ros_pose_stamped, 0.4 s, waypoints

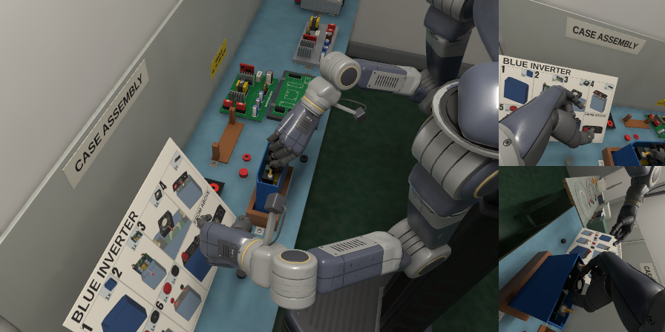R 359 2 196, 53 0 -85, 0 100 0, 22, tips 15 21 124, 16 71 126, 6 45 63, -11 42 56, -22 42 51. L 406 234 252, 20 -74 -65, -96 -27 0, 32, tips 15 -14 124, 15 -79 126, 6 -44 74, -10 -40 66, -22 -39 60. Base. Camera 253 622 950, 16 -59 -79, -96 -29 2
right_pose: {position: {x: 0.3589, y: 0.0024, z: 0.1960}, orientation: {x: -0.001, y: 0.962, z: -0.001, w: 0.274}}
right_gripper: {position: 0.0219}
right_thumb: {thumb_x: 0.0149, thumb_y: 0.0209, thumb_z: 0.1242}
right_index: {index_x: 0.0156, index_y: 0.0706, index_z: 0.1256}
right_middle: {middle_x: 0.0065, middle_y: 0.0451, middle_z: 0.0627}
right_ring: {ring_x: -0.0105, ring_y: 0.0422, ring_z: 0.0562}
right_little: {little_x: -0.0220, little_y: 0.0421, little_z: 0.0512}
left_pose: {position: {x: 0.4056, y: 0.2339, z: 0.2521}, orientation: {x: 0.722, y: -0.549, z: 0.333, w: 0.257}}
left_gripper: {position: 0.0321}
left_thumb: {thumb_x: 0.0151, thumb_y: -0.0141, thumb_z: 0.1244}
left_index: {index_x: 0.0150, index_y: -0.0789, index_z: 0.1257}
left_middle: {middle_x: 0.0064, middle_y: -0.0436, middle_z: 0.0741}
left_ring: {ring_x: -0.0100, ring_y: -0.0400, ring_z: 0.0661}
left_little: {little_x: -0.0215, little_y: -0.0389, little_z: 0.0596}
base: {forward: 0.0000, left: 0.0000, turn_left: 0.000}

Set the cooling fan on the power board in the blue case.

right_pose: {position: {x: 0.3590, y: 0.0013, z: 0.1940}, orientation: {x: -0.001, y: 0.961, z: 0.002, w: 0.275}}
right_gripper: {position: 0.0063}
right_thumb: {thumb_x: 0.0158, thumb_y: 0.0350, thumb_z: 0.1215}
right_index: {index_x: 0.0170, index_y: 0.0569, index_z: 0.1218}
right_middle: {middle_x: 0.0065, middle_y: 0.0443, middle_z: 0.0631}
right_ring: {ring_x: -0.0107, ring_y: 0.0424, ring_z: 0.0560}
right_little: {little_x: -0.0215, little_y: 0.0416, little_z: 0.0520}
left_pose: {position: {x: 0.4057, y: 0.2333, z: 0.2526}, orientation: {x: 0.721, y: -0.551, z: 0.332, w: 0.258}}
left_gripper: {position: 0.0315}
left_thumb: {thumb_x: 0.0153, thumb_y: -0.0139, thumb_z: 0.1244}
left_middle: {middle_x: 0.0062, middle_y: -0.0428, middle_z: 0.0734}
left_ring: {ring_x: -0.0103, ring_y: -0.0403, ring_z: 0.0661}
left_little: {little_x: -0.0215, little_y: -0.0391, little_z: 0.0593}
base: {forward: -0.0007, left: 0.0000, turn_left: 0.000}
